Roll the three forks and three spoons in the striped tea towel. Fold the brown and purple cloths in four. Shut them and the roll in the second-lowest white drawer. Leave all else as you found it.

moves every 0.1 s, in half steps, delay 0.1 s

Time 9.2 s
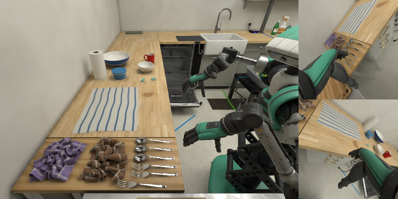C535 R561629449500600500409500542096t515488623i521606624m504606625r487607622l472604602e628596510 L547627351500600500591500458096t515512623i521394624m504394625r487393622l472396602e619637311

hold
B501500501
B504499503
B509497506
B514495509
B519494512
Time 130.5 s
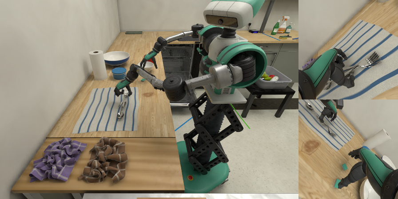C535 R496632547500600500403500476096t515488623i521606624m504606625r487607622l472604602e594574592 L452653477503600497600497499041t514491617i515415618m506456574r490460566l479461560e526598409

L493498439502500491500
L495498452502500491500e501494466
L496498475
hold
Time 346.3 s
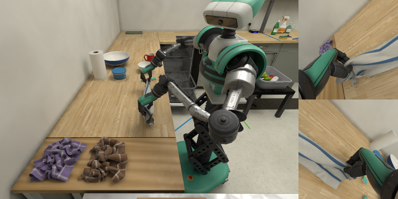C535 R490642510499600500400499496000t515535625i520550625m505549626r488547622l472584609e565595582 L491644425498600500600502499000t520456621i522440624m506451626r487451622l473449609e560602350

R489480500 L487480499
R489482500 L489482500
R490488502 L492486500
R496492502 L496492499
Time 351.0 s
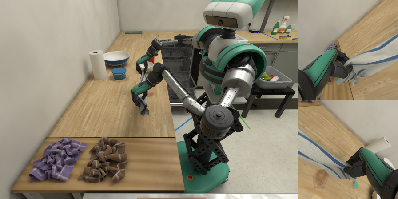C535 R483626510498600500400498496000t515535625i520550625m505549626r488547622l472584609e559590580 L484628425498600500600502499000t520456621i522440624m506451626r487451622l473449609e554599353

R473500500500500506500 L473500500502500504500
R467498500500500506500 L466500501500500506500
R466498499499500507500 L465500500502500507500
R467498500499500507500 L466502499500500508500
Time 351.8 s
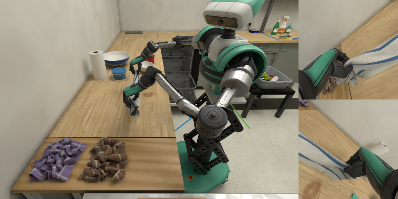C535 R470627510488599500401488496000t515535625i520550625m505549626r488547622l472584609e556593577 L471630425488599500599512499000t520456621i522440624m506451626r487451622l473449609e551601356

R503522500499500510500 L501524499500500511500
R520522499499500507500 L517522499e518500487
R533520500 L533520500500500506500
R537520501499500504500 L538518500
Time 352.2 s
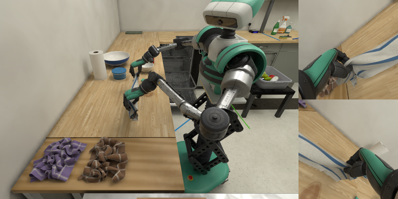C535 R471632510481598500402481496000t515535625i520550625m505549626r488547622l472584609e558595578 L471636425482598501598518499000t520456621i522440624m506451626r487451622l473449609e554602355

R537520501 L538520500500500503500
R534520501 L531520499
R531520502501502499500 L530522500
R530520500500500497500 L530520500500500497500
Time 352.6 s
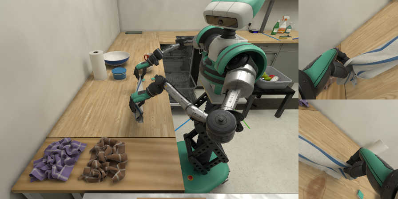C535 R478637511479598499402479496000t515535625i520550625m505549626r488547622l472584609e563595580 L478640425479598501598521499000t520456621i522440624m506451626r487451622l473449609e559603352

R531520499500500497500 L531520499498500496500
R530520500501500496500 L531520499498500496500
R530520500500500494500 L530520500501500496500
R530520500500500494500 L528520499501500496500
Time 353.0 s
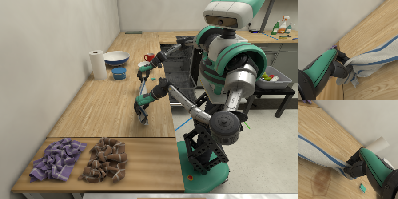C535 R484641510482598500402482497000t515535625i520550625m505549626r488547622l472584609e566596582 L485645425482598500598518498000t520456621i522440624m506451626r487451622l473449609e562603350

R530520500500500494500 L528520499501500493500
R530520500501500493500 L528520499500500492500
R527518500500500492500e504494504 L527520500500500492500
R527520500500500492500 L527520500500500492500
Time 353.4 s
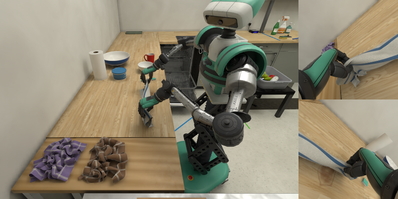C535 R490646510486599500401486497000t515535625i520550625m505549626r488547622l472584609e569596583 L491649425487599501599513498000t520456621i522440624m506451626r487451622l473449609e564604349

R521516501501500493500 L523516499498500493500
R517512499500500494500 L517512499500500494500
R511506500 L510508501
hold
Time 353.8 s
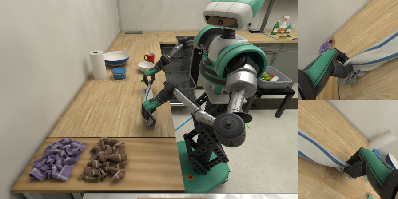C535 R494649510490600500401490497000t515535625i520550625m505549626r488547622l472584609e569596584 L495652424491600500600509499000t520456621i522440624m506451626r487451622l473449609e566604348

hold
R500498500501500499500
hold
hold
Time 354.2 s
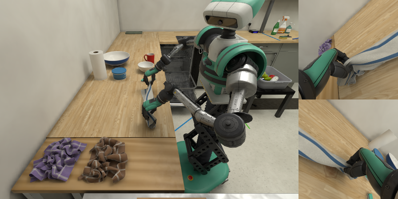C535 R495649510491600500400491497000t515535625i520550625m505549626r488547622l472584609e570596584 L495653425491600500600509499000t520456621i522440624m506451626r487451622l473449609e566604348

hold
hold
hold
R500498500
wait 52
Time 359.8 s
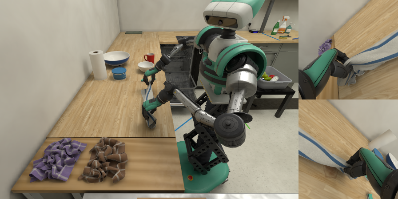C535 R495649510491600500400491497000t515535625i520550625m505549626r488547622l472584609e569596584 L495653425491600500600509498000t520456621i522440624m506451626r487451622l473449609e566604348

hold
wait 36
R511498500499500499500 L508500500
R521500501498500496500 L514500499500500497500
R527502500500500494500 L521502501500500494500
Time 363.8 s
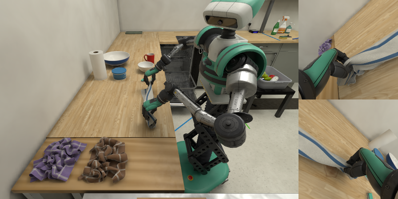C535 R496649510492600500400492497000t515535625i520550625m505549626r488547622l472584609e570595584 L496653425492600501600508498000t520456621i522440624m506451626r487451622l473449609e566604348

R527502500500500492500 L523504499500500494500
R520502499500498489500 L520508499498500493500e500492497
R507502501501498484500 L513508501500500492500
R489504500502500477500 L506508500500500489500
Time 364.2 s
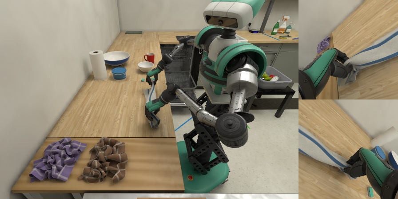C535 R501650510498600500400498496000t515535625i520550625m505549626r488547622l472584609e571594585 L501654425496600500600504498000t520456621i522440624m506451626r487451622l473449609e567603347

R476504500502500472500 L503512500500500489500
R469502498502500469500 L500512500500500489500
R469502498502500472500 L497510500500500492500
R469506498500500476500 L494506500500500492500
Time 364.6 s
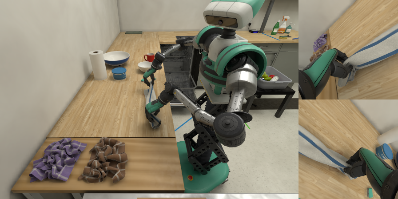C535 R497651510519598501402519496000t515535625i520550625m505549626r488547622l472584609e564596581 L501657425504600500600496499000t520456621i522440624m506451626r487451622l473449609e565604348

R470506500501500479500 L493506502501500493500
R470508500502500480500 L490506502501500493500
R470510500502500480500 L490506502501500493500
R472512498501500482500 L489506500498500493500
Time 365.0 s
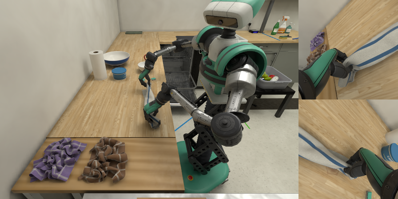C535 R491652510534594501406534497000t515535625i520550625m505549626r488547622l472584609e556598575 L500658425509600500600491498000t520456621i522440624m506451626r487451622l473449609e564605350

R474514498501500484500 L492506500498500493500
R476516500501500484500 L490506502501500493500
R477516498501500487500 L490506502501500493500
R482514499501500490500 L492504500500500494500
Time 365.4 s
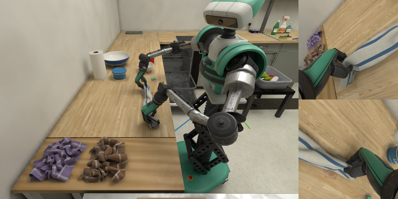C535 R486655510546589501411546496000t515535625i520550625m505549626r488547622l472584609e550600569 L498659425515599500599485499000t520456621i522440624m506451626r487451622l473449609e561606351

R487512499500500492500 L494504500
L497502500500500497500
hold
R501500501501500501500 L500498500500500500500
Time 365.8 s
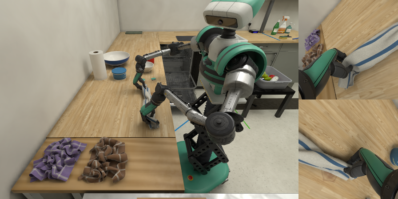C535 R484657510550587501414550496000t515535625i520550625m505549626r488547622l472584609e546601565 L497660425518598500598482498000t520456621i522441624m506451626r487451622l473449609e560606353

R500500500
hold
hold
hold
Li499509497
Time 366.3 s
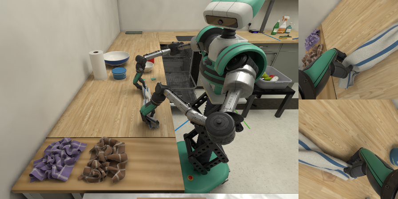C535 R484657510550587502413550497000t515535625i520550625m505549626r488547622l472584609e546601565 L497660425517598500598483498000t520456621i522441624m506451626r487451622l473449609e560606353

Rt503523491i500490496m500496497r499504500l500499500 Lt497492496i499505498m498505496r500496501l499496501
Rt501504497i501507500m499511499r499517501l500497500 Lt496509502i499494501m498489500r499483501l498484502
Rt500486499i501521501m499524499r499527500l500496500 Lt495525503i500483501m498471501r500473500l499475501
Rt500480499i500524500m500526499r500521500l500496500 Lt496530503i500481501m500475500r500477500l501475499
Rt500479500i500519499r501514499 L500500500t498523502m500485499r501489499
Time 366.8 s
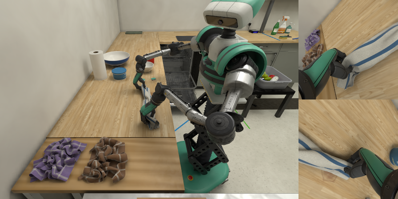C535 R484657510550587502413550497007t515536624i521556626m504559625r487562623l472582609e546601565 L497660425517598500598483498012t517464623i521434625m504440626r487436623l471435611e560606353

Rt500490500i500511499r501507499 Lt500510500m500492498r501493499l501492498
Rm500502500 Lt500503500
Ri500502500 Lm500496500
Rt500501500
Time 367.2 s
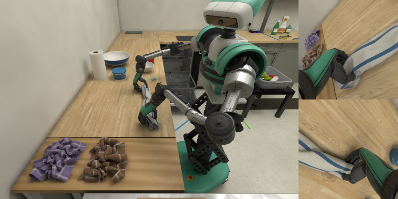C535 R484657510550587502413550497046t515516624i521577625m504577625r488576621l472579609e546601565 L497660425517598500598483498049t515485624i521421625m504422625r488422622l472419609e560606353

hold
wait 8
R499492501500500503500 L500494497
R493484502499500507500 L498486496
R490470502499500513500e503484514 L498472496500500503500
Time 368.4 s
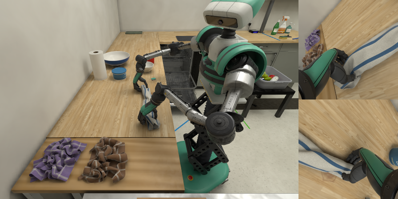C535 R484656510548587502413548497045t515517624i521577625m504577625r488577621l472579609e547601565 L497659425517598500598483498050t515486624i521421625m504420625r488421622l472418609e560606353

R489458500499500518500 L498458496
R490450502499500521500 L498448493499500504500
R490448502499500521500 L497446492499500504500
R492452500499500518500 L497450489500500506500
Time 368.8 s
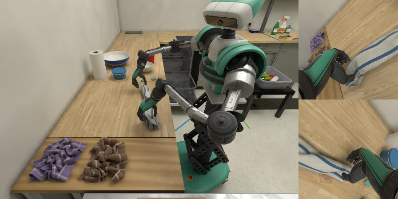C535 R481648510536593501407536496045t515517624i521577625m504577625r488577621l472579609e548598569 L496651424515599499599485499050t515486624i521421625m504420625r488421622l472418609e560604351

R490454499499500518500 L492454485500500506500
R490456496499500518500 L489458479500500506500
R493458493499500518500 L486460474500500506500
R494460492499500518500 L483462468502500507500
